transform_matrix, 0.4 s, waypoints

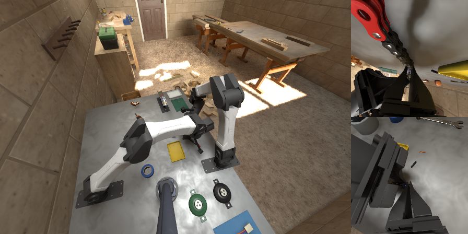R 292 -157 44, -39 54 -75, 82 58 0, 3. L 265 -162 14, 68 12 -72, -22 98 -4, 11. Camera -86 -18 640, 62 -15 -77, -23 -97 0
right matrix: -0.431 0.816 -0.386 0.292 0.613 0.578 0.539 -0.157 0.662 -0.004 -0.749 0.044; gripper: 0.003
left matrix: -0.698 -0.216 0.683 0.265 -0.183 0.976 0.121 -0.162 -0.692 -0.041 -0.720 0.014; gripper: 0.011

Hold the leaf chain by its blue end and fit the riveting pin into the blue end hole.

right matrix: -0.429 0.815 -0.388 0.292 0.617 0.579 0.534 -0.158 0.660 -0.010 -0.751 0.039; gripper: 0.000
left matrix: -0.698 -0.216 0.683 0.265 -0.183 0.976 0.121 -0.162 -0.692 -0.041 -0.721 0.014; gripper: 0.010
